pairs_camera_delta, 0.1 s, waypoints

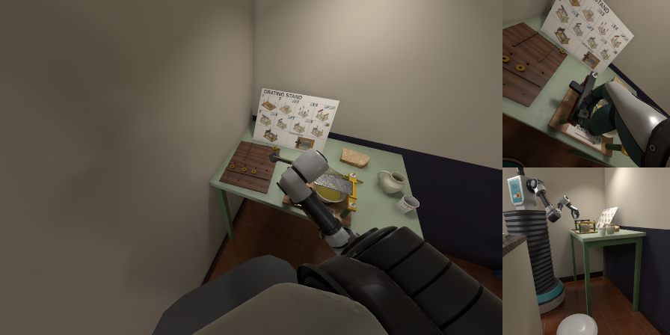R 180 47 650, 0 66 75, 38 -69 61, 14, tips 14 33 124, 24 60 125, 6 64 125, -10 43 56, -22 41 51. Base. Head -26 49. Camera 1548, 0 -66 -75

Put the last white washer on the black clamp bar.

position x=+0 y=+4 z=+4 rotation rx=-0.1 ry=-0.2 rz=-0.9 grip=-14 thumb thumb_x=+1 thumb_y=+7 thumb_z=-2 index index_x=-1 index_y=-6 index_z=-2 middle middle_x=+0 middle_y=-3 middle_z=-1 ring ring_x=+0 ring_y=+0 ring_z=+0 little little_x=+0 little_y=+0 little_z=+0 | base forward=+0 left=+0 turn_left=+0.0 | head pan=+0.4 tilt=+0.0
